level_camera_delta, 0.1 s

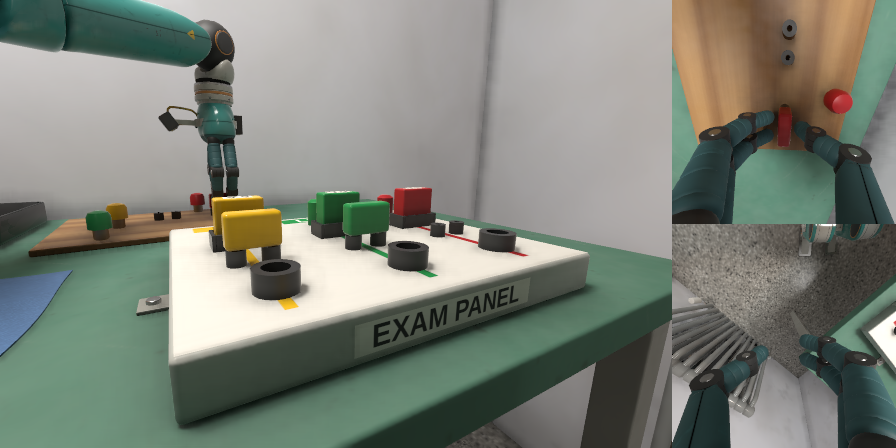R 379 -58 162, -2 100 0, -97 -2 26, 34, tips 0 -26 145, 12 25 146, -12 25 147. L -200 59 545, -1 100 0, -51 0 86, 22, tips 0 20 145, 12 -19 147, -12 -19 147. Base. Head 14 12. Camera 103, 0 20 98, 100 0 0

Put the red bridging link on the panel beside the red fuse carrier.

R500500500500500500501t500500500i500500500m500500500 L500500500500500500496t500497500i500504500m500505500 B500500500 E499500
